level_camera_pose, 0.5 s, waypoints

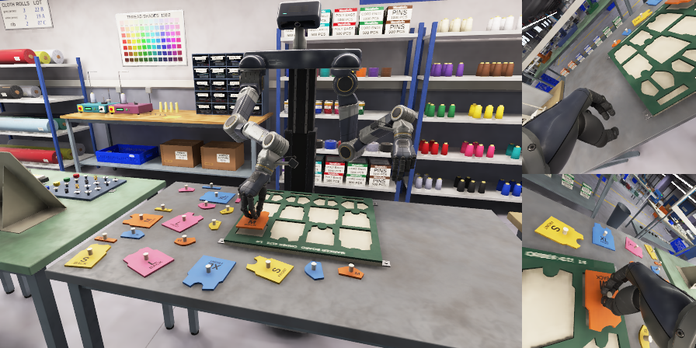R -23 454 912, 2 100 -1, -72 1 -69, 3, tips 15 38 124, 24 54 125, 6 59 126, -10 42 58, -21 40 53. L 498 395 1101, 0 100 0, 26 0 97, 21, tips 15 -28 125, 23 -65 125, 6 -65 125, -10 -41 66, -21 -39 60. Base. Camera 513, 0 33 94, 100 1 0
R494613478502600499428501431003t500500500i500500500m500500500r500500500l500500500 L625599525500600500526500597021t500500500i500500500m500500500r500500500l500500500 B500500500

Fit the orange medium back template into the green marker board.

R494616478502600502430503429000t500506498i500499499m500495498l500500501 Lt500499499i500501500m500501500l501500500
